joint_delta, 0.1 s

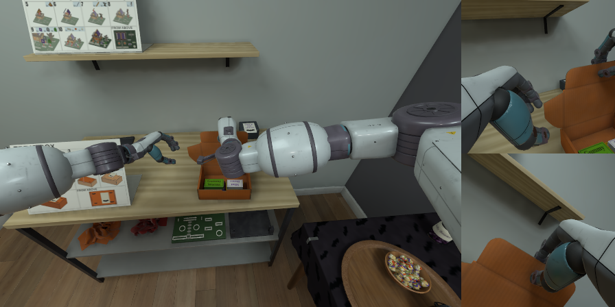R joints 96 30 -109 112 -6 -83 107, 761 9 274, 72 -1 -70, 70 0 72, 3, tips 21 45 154, 30 70 155, 6 67 155. L joints 82 69 -92 114 23 -21 91, 695 228 225, 30 -50 -81, -93 2 -36, 42, tips 21 -27 153, 29 -89 155, 6 -89 154. Torso joints 556. Base. Camera 129 -1 706, 76 -1 -65, -1 -100 0

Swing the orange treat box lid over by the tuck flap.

R462486458494338430548497t503529488i499480491m501489494 L499499499498500501500499t500500500i500500500m500500500 B500500500
